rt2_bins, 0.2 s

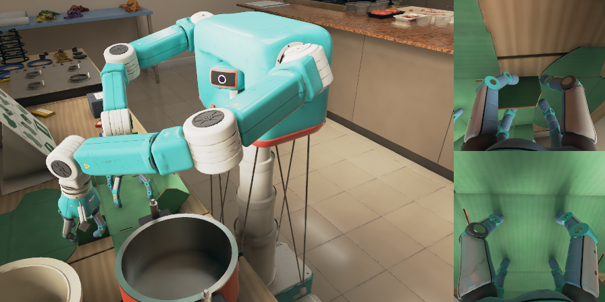R 440 36 14, 1 0 -100, 73 69 1, 105, tips 0 -59 123, 59 0 123, 0 59 123, -60 0 123. L 580 175 51, 8 -21 -97, 74 67 -9, 50, tips 0 32 123, 32 0 123, 0 -32 123, -32 0 123. Base. Camera 563 896 607, -39 -77 -50, -88 47 -4

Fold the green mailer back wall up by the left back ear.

0 128 128 128 128 128 128 46 128 128 128 128 128 128 128 128 128 128 128 128 129 128 128 128 128 126 156 128 126 128 127 128 128 128 130 128 130 128 128 128 128 128
